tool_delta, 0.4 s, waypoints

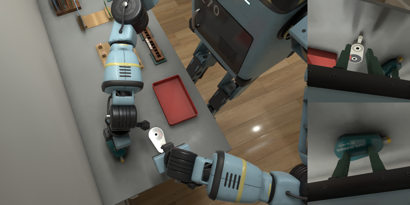R -137 817 202, -25 96 -11, 39 0 -92, 41. L 46 795 154, -13 94 31, -92 0 -39, 34. Base. Camera 856, 0 92 40, 100 0 0

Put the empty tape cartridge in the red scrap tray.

R499500491500501500490 L500501498500500500500 B500500500
